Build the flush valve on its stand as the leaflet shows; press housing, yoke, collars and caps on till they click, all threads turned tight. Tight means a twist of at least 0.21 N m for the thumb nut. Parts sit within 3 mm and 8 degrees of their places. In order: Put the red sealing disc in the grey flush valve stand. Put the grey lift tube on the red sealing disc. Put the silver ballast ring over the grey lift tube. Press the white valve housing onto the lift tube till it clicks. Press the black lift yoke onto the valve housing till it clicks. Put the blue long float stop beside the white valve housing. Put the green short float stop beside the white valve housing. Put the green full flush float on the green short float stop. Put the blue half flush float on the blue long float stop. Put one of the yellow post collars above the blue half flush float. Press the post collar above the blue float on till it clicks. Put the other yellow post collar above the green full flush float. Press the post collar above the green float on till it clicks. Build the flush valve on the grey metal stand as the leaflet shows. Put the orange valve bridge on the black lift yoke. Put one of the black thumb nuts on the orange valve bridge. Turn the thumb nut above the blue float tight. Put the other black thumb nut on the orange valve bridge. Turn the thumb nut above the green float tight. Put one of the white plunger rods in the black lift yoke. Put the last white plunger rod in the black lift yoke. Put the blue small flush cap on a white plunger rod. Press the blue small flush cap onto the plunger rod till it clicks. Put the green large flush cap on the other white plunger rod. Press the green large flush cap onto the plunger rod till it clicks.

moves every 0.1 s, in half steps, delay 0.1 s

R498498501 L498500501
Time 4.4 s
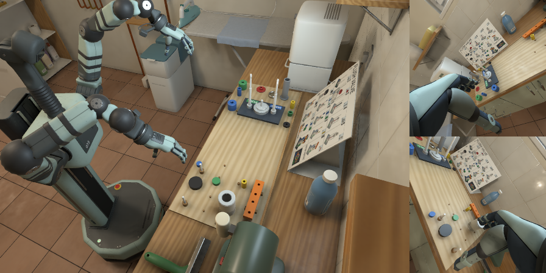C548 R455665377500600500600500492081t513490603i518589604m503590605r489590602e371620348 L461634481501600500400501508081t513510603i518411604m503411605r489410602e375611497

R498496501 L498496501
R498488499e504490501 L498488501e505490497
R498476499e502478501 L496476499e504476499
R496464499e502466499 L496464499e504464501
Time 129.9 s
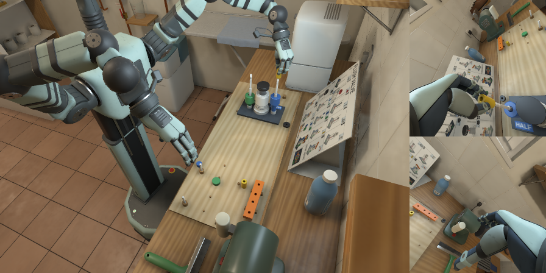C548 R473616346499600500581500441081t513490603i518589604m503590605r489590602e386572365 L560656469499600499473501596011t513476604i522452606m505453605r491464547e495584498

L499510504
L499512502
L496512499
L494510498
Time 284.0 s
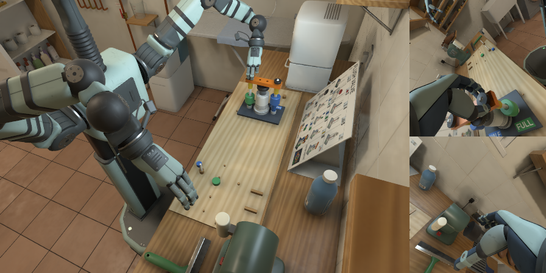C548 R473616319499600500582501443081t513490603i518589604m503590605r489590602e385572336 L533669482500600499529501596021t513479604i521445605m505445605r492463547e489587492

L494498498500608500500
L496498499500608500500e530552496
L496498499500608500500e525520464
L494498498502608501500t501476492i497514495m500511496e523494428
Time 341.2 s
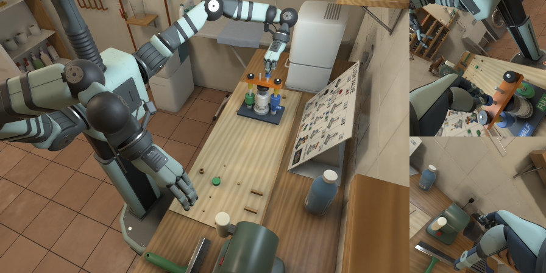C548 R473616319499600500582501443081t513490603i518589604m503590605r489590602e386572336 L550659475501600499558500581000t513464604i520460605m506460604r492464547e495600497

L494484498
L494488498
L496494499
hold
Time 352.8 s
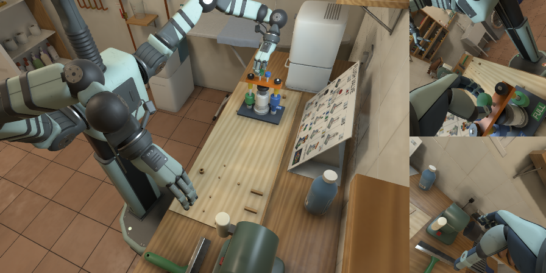C548 R473616319499600500582500443081t513490603i518589604m503590605r489590602e385572336 L542661478501600499558501581025t514482604i520445605m506444606r492464547e490593500

hold
L498502499
hold
hold
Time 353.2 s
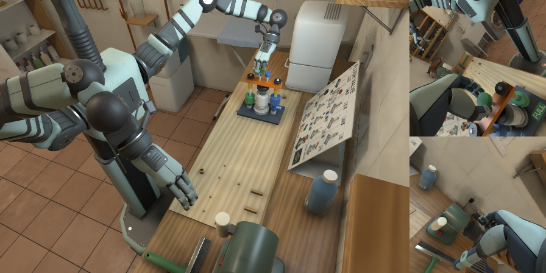C548 R473616319499600500582500443081t513490603i518589604m503590605r489590602e385572336 L542661478501600499558501581025t515482604i520444605m506444606r492464547e490593500

hold
Lt500482496
hold
L494498498
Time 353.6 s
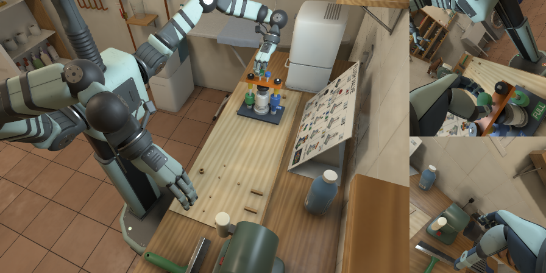C548 R473616319499600500582501443081t513490603i518589604m503590605r489590602e385572336 L542662478501600499558501581025t515482604i520444605m506444606r492464547e490594500

hold
hold
L496496499
hold
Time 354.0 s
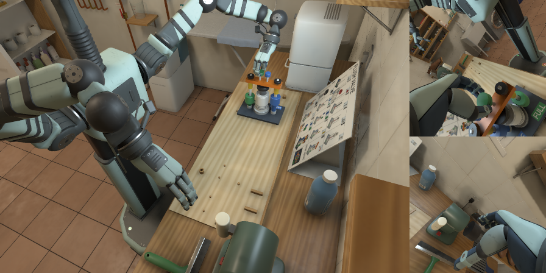C548 R473616319499600500582500443081t513490603i518589604m503590605r489590602e385572336 L542662478501600499558501581025t514482605i520444605m506444606r492464547e490593499

L496498499
hold
Lt500491498i500504499m499505498
Lt501500500i500501500m500501500
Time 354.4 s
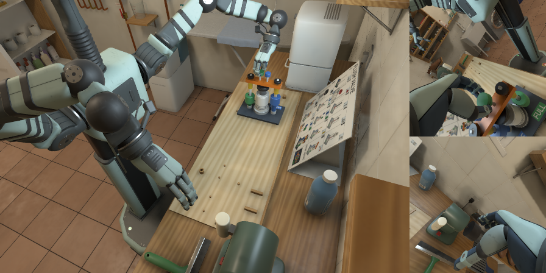C548 R473616319499600500582501443081t513490603i518589604m503590605r489590602e385572336 L542662478501600499558501581025t514482605i520444605m506444606r492464547e490593499

Lt500501500i500499500m500499500
hold
Lt499500500i500498500m500499500
Lt500501500m500499500
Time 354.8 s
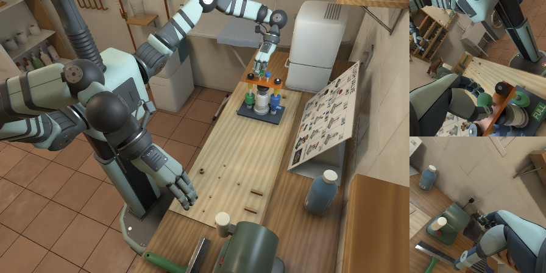C548 R473616319499600500582500443081t513490603i518589604m503590605r489590602e385572336 L542662478501600499558501581029t514484605i520443605m505443606r492464547e490593499

Lt500504500i500495500m500494500
Lt499504500i500495500m500493500r500501504
Lt499502500m500495500r500502505
Lt499499500m500498499r500502506
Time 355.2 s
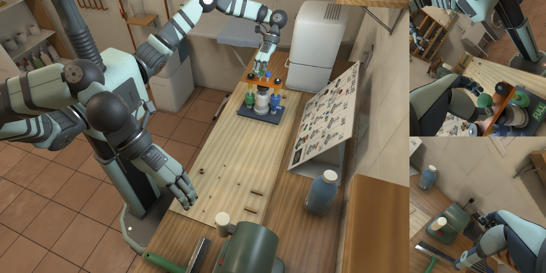C548 R473616319499600500582500443081t513490603i518589604m503590605r489590602e385572336 L542662478501600499558501581037t513487605i520438606m505437606r492465548e490593499

Lt499497500m500500499r500501505
Lr500500504
L496496499
L496492499
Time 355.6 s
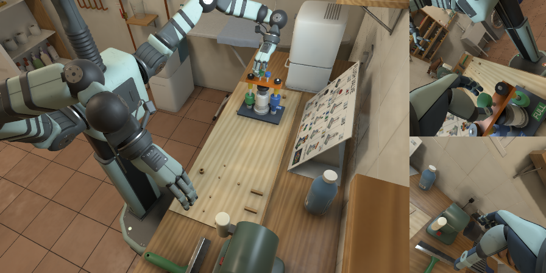C548 R473616319499600500582500443081t513490603i518589604m503590605r489590602e385572336 L542662478501600499558501581036t512485605i520437606m505436605r492466554e490593499

L498486501
L499482502
L498482501499500502500
L498488501
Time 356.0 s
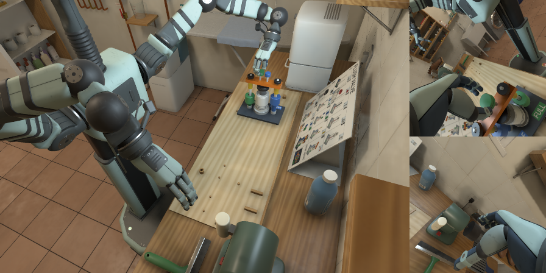C548 R473616319499600500582500443081t513490603i518589604m503590605r489590602e385572336 L542659478501600499558501581035t512484605i520437606m505436605r492466555e489593500

L498494501
hold
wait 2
L496496499t500496500i500504500m500503500
L496498499502500499500t500494500i500506500m500505500
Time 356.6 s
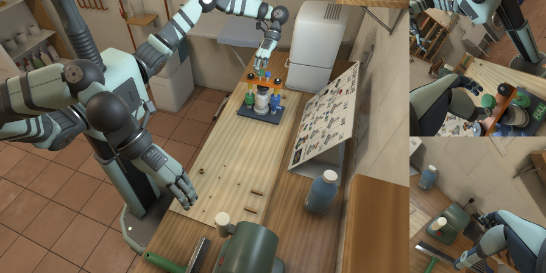C548 R473616319499600500582501443081t513490603i518589604m503590605r489590602e385572336 L542658478500600498558501581035t512484605i520437606m505436605r492466555e489594500

L496498499
Lt500495500i499506500m500505500
L496498499t500495500i499506500m500505500
Lt500495500i500506500m500505500
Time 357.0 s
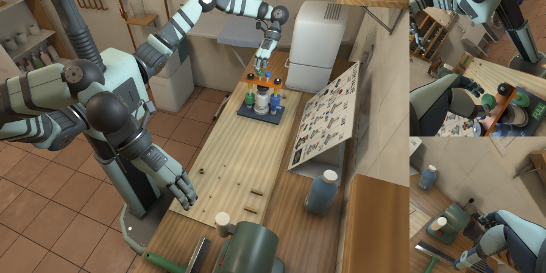C548 R473616319499600500582501443081t513490603i518589604m503590605r489590602e385572336 L542658478500600499558500581023t513478605i520444606m505442605r492466555e489593500

Lt500495500i500506500m500505500
Lt500495500i500506500m500505500
L496500499t500494500i500506500m500505500
Lt500494500i500506500m500505500
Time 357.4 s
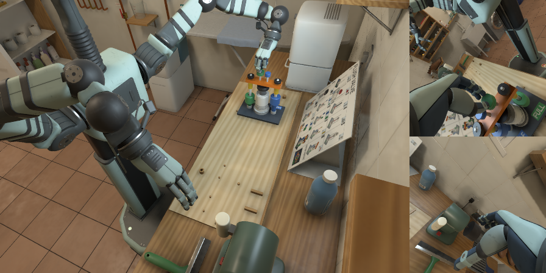C548 R473616319499600500582500443081t513490603i518589604m503590605r489590602e385572336 L542658478500600499558500581010t513472605i520451606m505448605r492466555e489593500

Lt500494499i500506499m500505500
Lt500494499m500505500
Lt500495500m500505500
Li500501500m500505500
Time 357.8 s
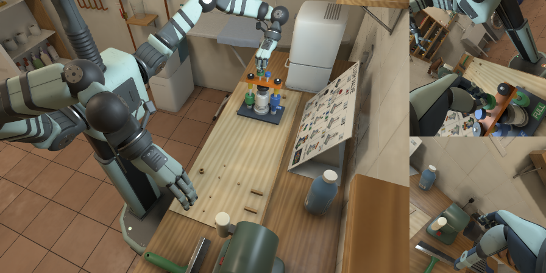C548 R473616319499600500582500443081t513490603i518589604m503590605r489590602e385572336 L542658478500600499558500581000t513466604i520457605m505454605r492466555e489593500

L496502499t500497499i499503500m500502499
L496506499t501490496i498506498m499505497r500500498
L496508499t501493497i499504498m499503498
L498508499t501493498i499504499m500503499r500500498
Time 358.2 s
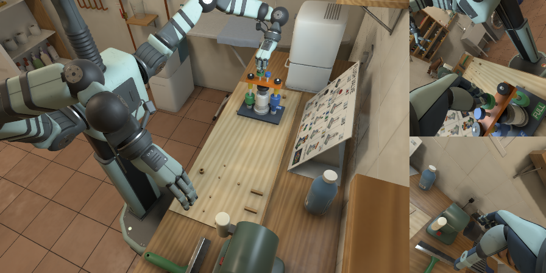C548 R473616319499600500582500443081t513490603i518589604m503590605r489590602e385572336 L542659478501600499558500581000t512463604i520458605m505457605r492466554e490593500

L498510499t501489496i499506498m500505498r500500498
L500514500t502487495i498507497m500507497r500500498
L499518502r500500498
L499520502499498502500t501489495m499505497r500500498
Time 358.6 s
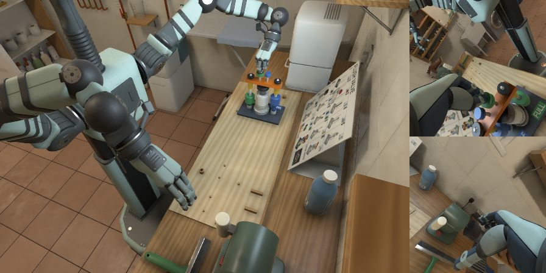C548 R472616319500600500582500443081t513490603i518589604m503590605r489590602e386572336 L542659478501600500559500581000t513462604i520458605m505458605r492466552e490594499

Lt501487495m499505497r500500498
Lr500500498
Lr500500498
hold
hold
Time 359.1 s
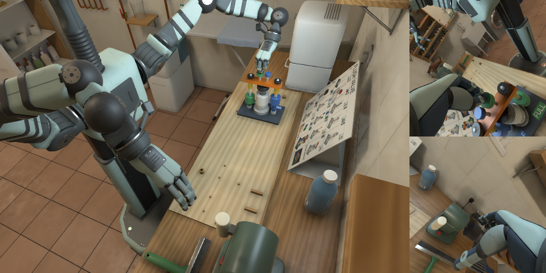C548 R472616319500600500582500443081t513490603i518589604m503590605r489590602e386572336 L542659477501600499558500581000t513461604i520458605m505458604r492466549e490594499

L499520504r500499499
L499522504
hold
hold
L499516504r500499499
